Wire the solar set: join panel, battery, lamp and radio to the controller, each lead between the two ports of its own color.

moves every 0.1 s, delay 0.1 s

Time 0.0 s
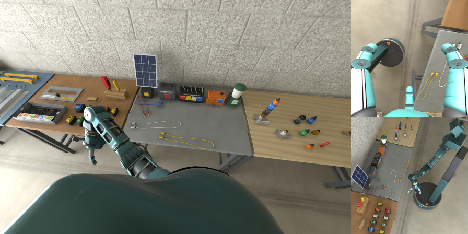C555 R410666314500600500549500587148t500416653i573542653m427542653e465623285 E529555

hold
B502500503
B509500511
B518500523
B528501536
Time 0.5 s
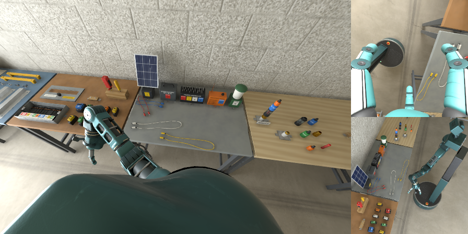C555 R410666315500600500549500587148t500416653i573542653m427542653e465623286 E529555

R501501503 B536502548
B543502557
R500500501 B550503564
B555503570
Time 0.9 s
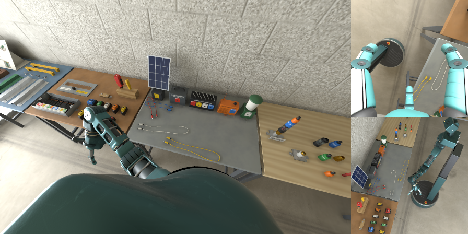C555 R410666314500600500549500587148t500416653i573542653m427542653e464623285 E529555

R499500500 B560504577
B562505580
B564505584
B564505582
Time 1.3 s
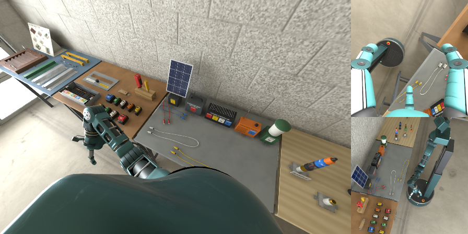C555 R409666314500600500549500587148t500416653i573542653m427542653e464623285 E529555

B564505580
B560505577
B556504572
B551504565
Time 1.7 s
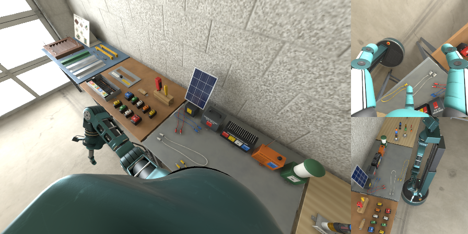C555 R409666314500600500549500587148t500416653i573542653m427542653e464623284 E529555

B545503556
B537502546
B529502535
B520501526
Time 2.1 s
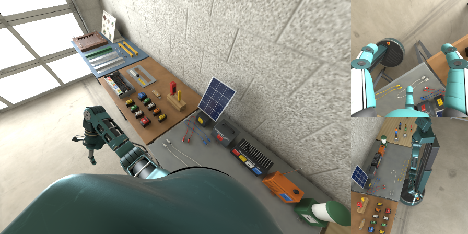C556 R409666314500600500549500587148t500416653i573542653m427542653e464623284 E529555

R500500498 B511501514
R500500499
hold
R500499499
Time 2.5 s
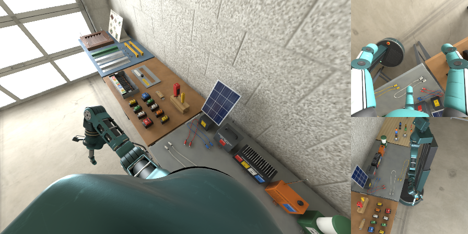C555 R410666314500600500549500587148t500416653i573542653m427542653e464623285 E529555

hold
hold
hold
hold
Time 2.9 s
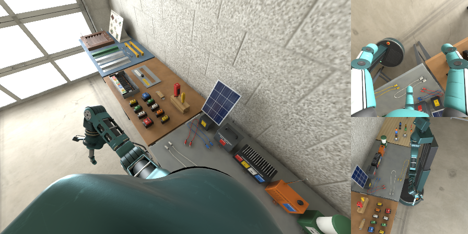C555 R410666314500600500549500587148t500416653i573542653m427542653e465623285 E529555

hold
B500500500
R500503500e500503500
R500509500e500509500
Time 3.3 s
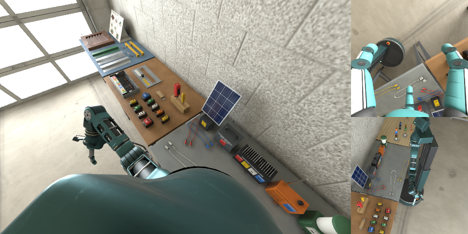C555 R410666314500600500549500587148t500416653i573542653m427542653e465623285 E529555

R500515500e500516500
R500521500e500521500
R500526500e501523500
R500528500e501523499
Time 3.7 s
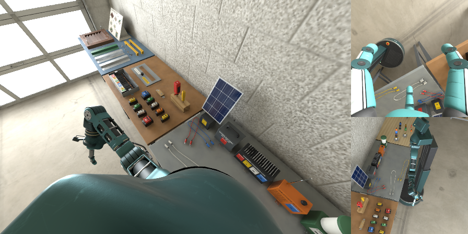C555 R410667314500600500549500587148t500416653i573542653m427542653e465623285 E529555

R501524500e501522500
R501522500e500522500
R500521500e500522500
R500522500e500522500
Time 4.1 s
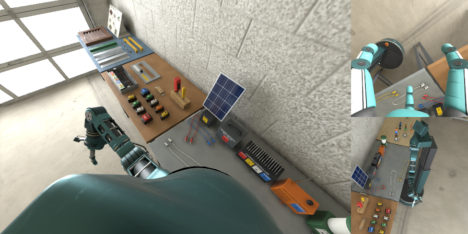C555 R410668314500600500549500587148t500416653i573542653m427542653e465624285 E529555

R500522500e500522500
R500522500e500522500
R500521500e500522500
R500520500e500522500
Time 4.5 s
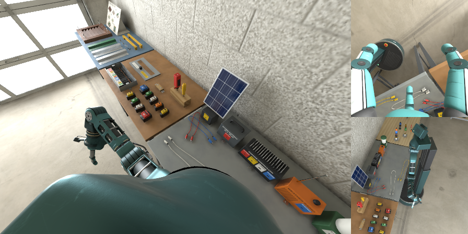C555 R410668314500600500549500587148t500416653i573542653m427542653e465622285 E529555

R500521500e500522500
R500522500e500522500
R500522500e500522500
R500521500e500522500
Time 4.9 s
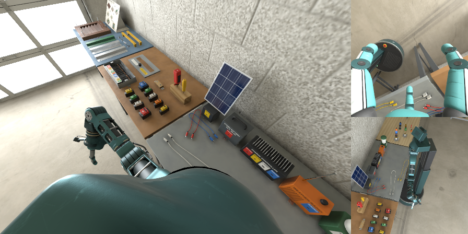C555 R410668314500600500549500587148t500416653i573542653m427542653e465624285 E529555

R500517500e500521500
R500511500e499516501
hold
hold
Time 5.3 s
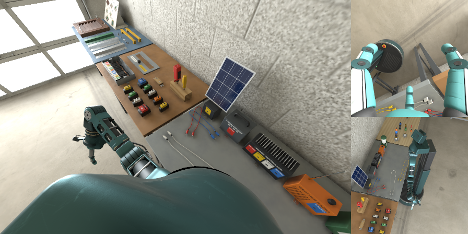C555 R410666314500600500549500587148t500416653i573542653m427542653e465623285 E529555

hold
hold
hold
E491502
E467505
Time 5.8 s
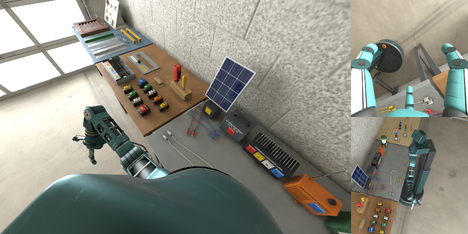C555 R409666314500600500548500588148t500416653i573542653m427542653e464623285 E529555

E434511
E399516
E373521
E360523
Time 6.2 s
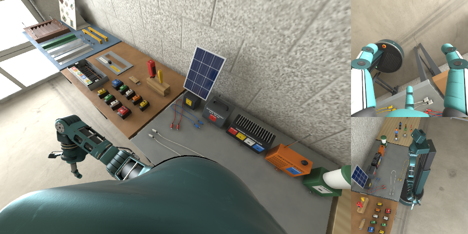C559 R387665279500600500516500599148t500416653i573542653m427542653e449622270 E509559

R501500500 E363522
E381519
E413514
hold
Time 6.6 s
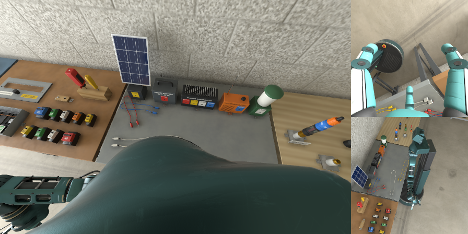C563 R380664218500600500465500594148t500416653i573542653m427542653e438621241 E480563

hold
hold
hold
hold
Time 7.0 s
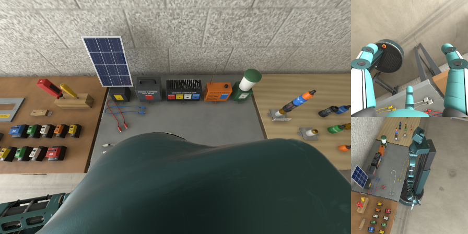C564 R381664208500600500458500591148t500416653i573542653m427542653e437621236 E475564

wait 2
R495506507499499505500t500504500i496498500m504498500
R490512516498498511500t500510500i492495500m508495500
R487518528498497518500t500512500i490494500m510494500
R487519537499496523500t500509500i491495500m509495500
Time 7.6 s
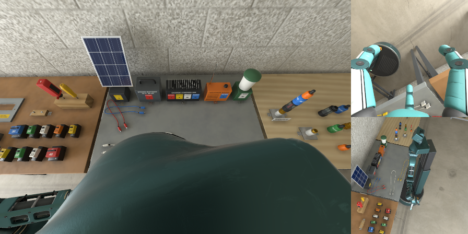C564 R378668214486599498456496589132t500426653i565537653m435537653e442625239 E475564

R492518548503494526500t500506500i491495500m509495500
R499513554508494527500t500505500i491495500m509495500
R507505557512494524500t500506500i491495500m509495500
R512498557514494521500t500507500i491495500m509495500
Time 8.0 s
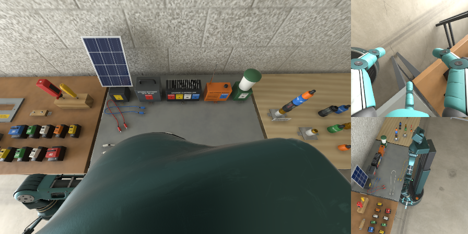C564 R375673235452588503454472584110t500434653i554531653m446531653e458636247 E475564

R514491557515494517500t500507500i491495500m509495500
R515488556515494515500t500508500i490494500m510494500
R514486556514494514500t500508500i490494500m510494500
R512485556513493513500t500508500i490494500m510494500
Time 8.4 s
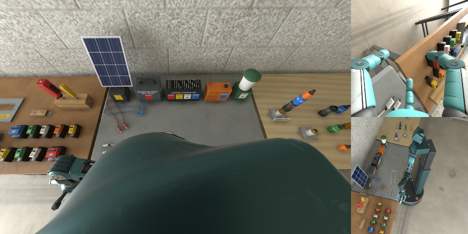C564 R381668259433573514456446572085t500444653i542524653m458524653e472641251 E475564

R510484557513492511500t500508500i490494500m510494500
R509485557513490510500t500509500i489494500m511494500
R509487557513489509500t500512500i490494500m510494500
R510488557513488508500t500512500i495497500m505497500
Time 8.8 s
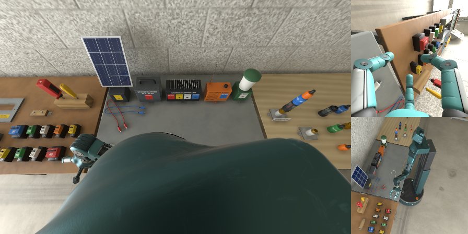C564 R384661282421559515457428555058t500455653i530517653m470517653e476642256 E475564

R511490558514488506500t500513500i497498500m503498500
R512493558514487504500t500505499i493496498m507496498
R514497558515486501500t500516494i477487489m523487489
R515500558515486498500t500502499i499499499m501499499
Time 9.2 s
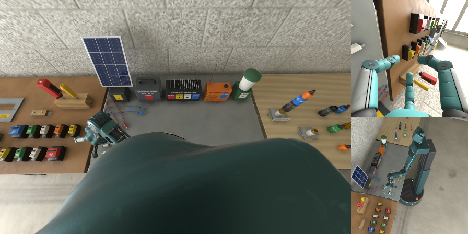C564 R390658309415551509453416528023t500473650i514508648m486508648e475640265 E475564

R516505557515485493500t500500502i508504503m492504503
R516509557515483488500t500496503
R517513556515482481500
R519514554515481475500
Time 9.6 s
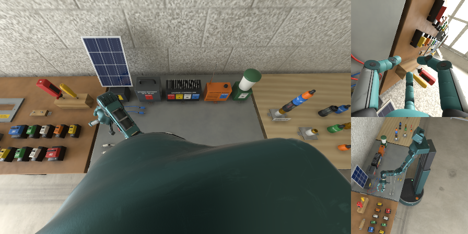C564 R396662330422562502438422501043t500469653i526515653m474515653e469633280 E475564

R524511548514480470500
R530508542514480467500
R537504537514482466500
R543502532513484467500
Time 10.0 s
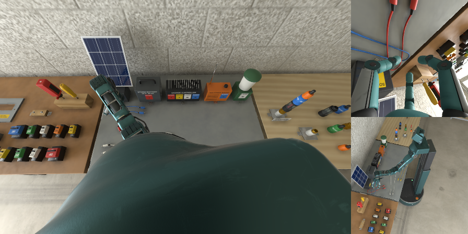C564 R410667348456590499415458468044t500469653i526515653m474515653e460622292 E475564

R547500526512487471500
R547500521511490475500
R544501516509492480500
R537501512507494485500
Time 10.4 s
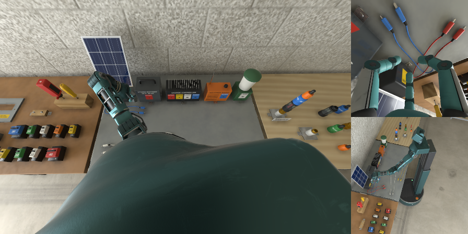C564 R429667358489599508413495451044t500469653i526515653m474515653e460621293 E475564

R529501507505496490500
R521501504504498493500
R512501502
hold
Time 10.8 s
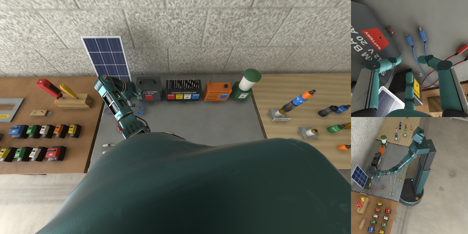C564 R439667360499599514415507448044t500469653i526515653m474515653e463624291 E475564

hold
hold
R504503498501501500500t500506500i495497500m505497500
R509507496501502500500
R513512494502503500500t500506500i495497500m505497500
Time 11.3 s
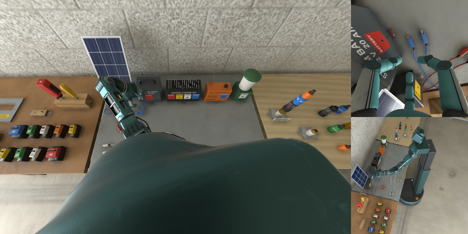C564 R441669360500599514414507449036t500474653i523513653m477513653e464626290 E475564

R514516494502504500500t500502499i498499499m502499499
R513520495502503500500t500505498i494496497m506496497
R511522497501503500500t500502500i498499500m502499500
R507521499t500502500i497498499m503498499
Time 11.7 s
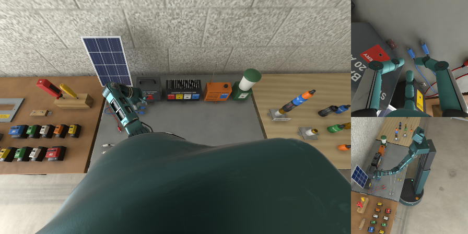C564 R446676358500599517412508453025t500479651i518510651m482510651e468630286 E475564

R504519501t500505498i494496497m506496497
R502515501t500500501i500500501m500500501
R501511500t500501500i499499500m501499500
R500506499t500499501i502501502m498501502
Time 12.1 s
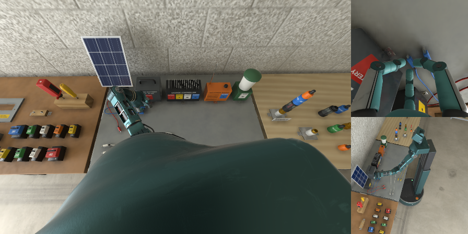C564 R447682358500599517412508454021t500480652i515509651m484509651e469630286 E475564

Rm499501501
R500505499t500503499i499500500m503498499
Rt500506498i496498498m508496497
Rt500508497i494496497m510494495
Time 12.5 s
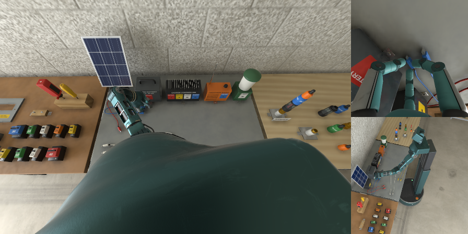C564 R447683358500599517412508454015t500482651i511506649m485508651e469630286 E475564

R500503499t500503499i499500500m504498498
R500500497
R500497496t500501500m502499500
R500493497i498499500
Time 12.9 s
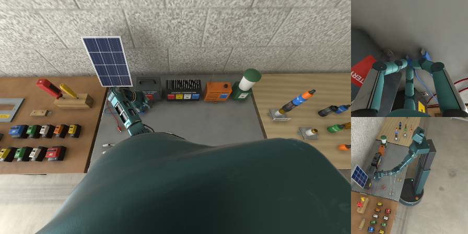C564 R447682357500599517412508454011t500485650i512507650m488507650e469631285 E475564

R500488497
R500485496501500500500t500501500
R500485496t500500501i501500500
R500490497
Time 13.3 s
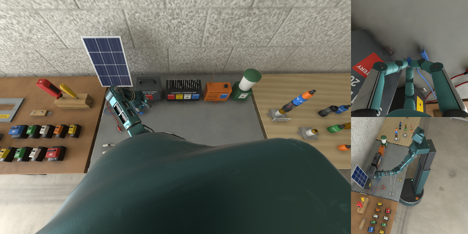C564 R447677356500598518412509454009t500486651i511506650m489506650e469631284 E475564

hold
Rt500502499i498499500m502499500
Rt500503499i496498499m503498499
Rt500502502i501500503m499501503
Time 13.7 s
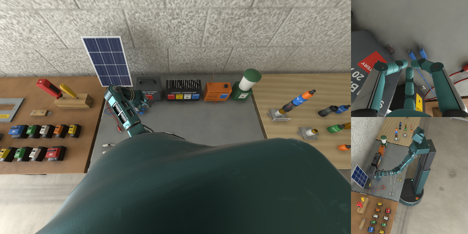C564 R447676356500598518412509454006t500487651i510506650m491505650e469631284 E475564

Rt500501502i500500503m499501503
Rt500502501i500500502m500500502
Rt500505500i496498500m503498500
R500498499498499500500t500505500i495497500m504498500
